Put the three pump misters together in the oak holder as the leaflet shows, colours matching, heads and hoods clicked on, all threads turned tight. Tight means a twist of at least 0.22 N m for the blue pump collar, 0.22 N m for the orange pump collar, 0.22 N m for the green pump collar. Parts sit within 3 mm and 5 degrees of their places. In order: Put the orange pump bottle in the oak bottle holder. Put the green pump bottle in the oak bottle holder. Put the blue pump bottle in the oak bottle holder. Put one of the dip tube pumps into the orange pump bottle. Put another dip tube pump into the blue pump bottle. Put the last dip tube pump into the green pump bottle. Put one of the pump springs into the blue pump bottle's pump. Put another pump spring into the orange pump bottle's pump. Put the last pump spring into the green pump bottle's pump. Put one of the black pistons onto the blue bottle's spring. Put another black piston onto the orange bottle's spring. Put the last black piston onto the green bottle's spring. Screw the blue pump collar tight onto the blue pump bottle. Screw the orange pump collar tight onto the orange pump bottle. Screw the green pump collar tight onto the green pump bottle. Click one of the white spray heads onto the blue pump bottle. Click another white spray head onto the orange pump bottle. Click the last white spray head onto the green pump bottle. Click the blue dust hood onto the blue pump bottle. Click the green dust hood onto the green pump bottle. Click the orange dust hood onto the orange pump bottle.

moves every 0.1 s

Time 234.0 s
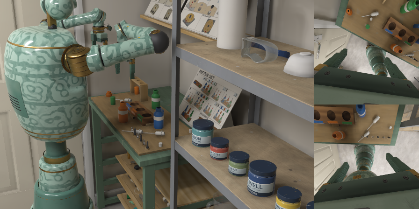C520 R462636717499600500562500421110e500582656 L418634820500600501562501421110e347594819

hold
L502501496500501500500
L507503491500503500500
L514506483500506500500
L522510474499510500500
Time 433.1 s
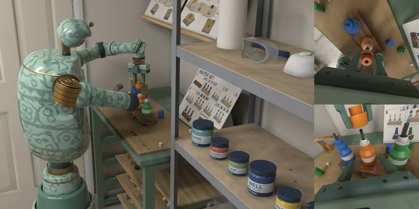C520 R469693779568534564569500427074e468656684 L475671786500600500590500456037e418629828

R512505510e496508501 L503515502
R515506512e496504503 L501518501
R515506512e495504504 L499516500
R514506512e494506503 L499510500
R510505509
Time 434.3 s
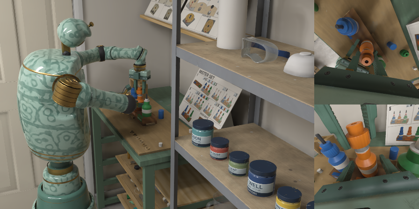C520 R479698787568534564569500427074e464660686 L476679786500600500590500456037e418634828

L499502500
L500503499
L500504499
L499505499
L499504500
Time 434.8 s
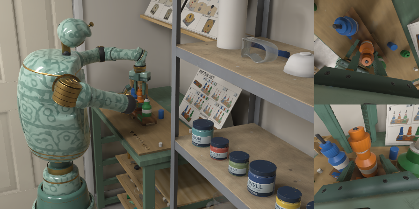C520 R479698787568534564569500427074e464660686 L476681786500600500590500456037e418635828

L500502500
L500501500
hold
L499501500
hold
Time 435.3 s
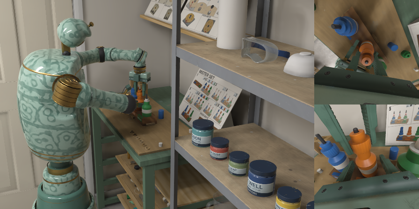C520 R479698787568534564569500427074e464660686 L476682786500600500590500457037e417635828

L500500500
hold
hold
L499500499
hold
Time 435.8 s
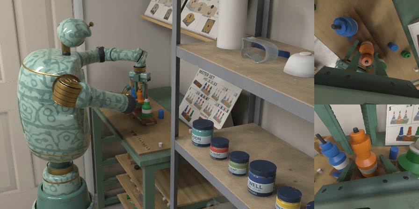C520 R479698787568534564569500427074e464660686 L476682786500600500590500457037e418635828

hold
L500497500
L499494499
L499495499
hold
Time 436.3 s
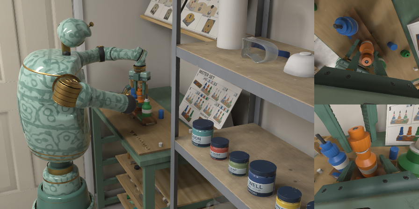C520 R479698787568534564569500427074e464660686 L476681786500600500590500456037e418634828

hold
hold
hold
hold
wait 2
L499500500
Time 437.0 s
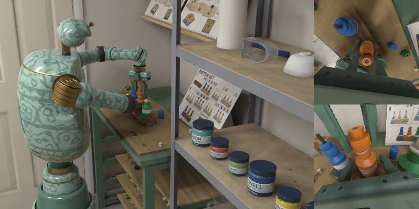C520 R479698787568534564569500427074e464660686 L476681786500600500590500456037e418634828

L500502500
L500503500
L500502500
L500501500
L500501500
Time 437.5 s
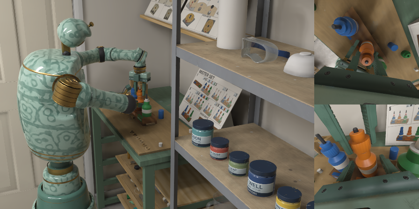C520 R479698787568534564569500427074e464660686 L476682786500600500590500457037e417635828

L499501499
L499501499
L499501500
hold
L500502500
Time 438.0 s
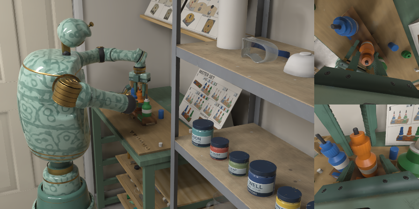C520 R479698787568534564569500427074e464660686 L476683786500600500590500457037e417635828

L500504500
L500505499
L500504499
L499503499
L499499500
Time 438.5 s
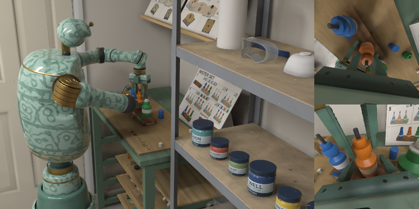C520 R479698787568534564569500427074e464660686 L476685786500600501590500456037e417636828

hold
hold
hold
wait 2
R500499500500500500469
hold
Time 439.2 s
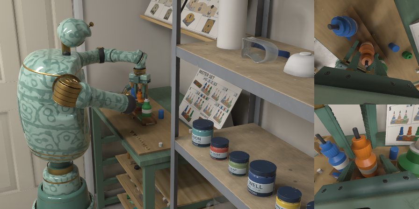C520 R479698787568534564569500427072e464660686 L476685787500600500590500457037e417636828

hold
hold
L500500499499505500500
R499500500 L500500499499524500500
R499500500500500500490 L499500499500543500500
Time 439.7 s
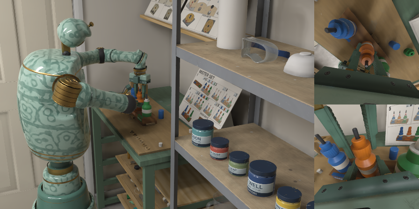C520 R479698787568535564569500427050e464660686 L476685787500600500582500443037e417637828

L499501499500551500500
L500501499499552500500
L500500499499551500500
L500500499499551500500e500513498
L499500499499552500500
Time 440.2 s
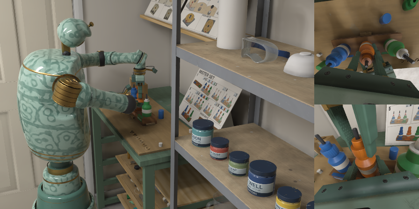C520 R479698787568535564568500427050e464660686 L476685787500600500498500400037e417642827

L499500499500552500500
L499500498500552500500
L500500498499552500500e502514496
L500500498499552500500
L499500499500552500500
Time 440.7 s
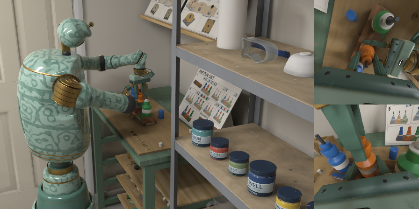C520 R479698787569534564568500427050e464660686 L476685787500600500415500448037e418649826

L499500498500552500500e501514495
L499500498499551500500
L499500499499551500500e500505498
L499500499499552500500e500500500
L499500498500552500500e500499501
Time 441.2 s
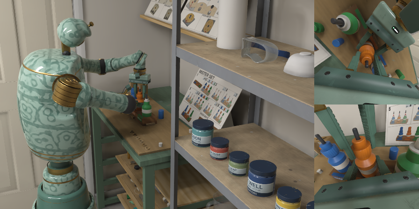C520 R479698787569534564568500427050e464660686 L476685787500600500410500543037e418653824

L499500498500552499500e500499501
L499500499499552500500e500500500
L500500499499552500500e500502499
L500500498499552500500e500502499
L499500498500551499500e500500500
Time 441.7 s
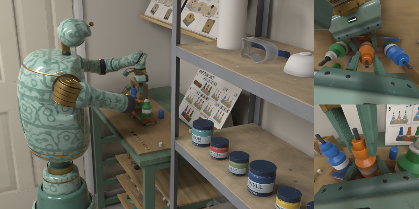C520 R479698787569534564568500427050e464660686 L476685787500600500487500599037e419653824

L499500498499551499500
L499500499499552500500e500502500
L500500499499552500500e500499501
L500500499499552500500
L499500499499552500500
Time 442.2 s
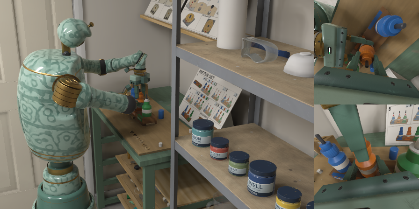C520 R479698787569534564568500427050e464660686 L476685787500600500576500565037e419654824

L499500498499552499500
L499500498499552500500
L499500498499546500512
L500500499499527500500
hold
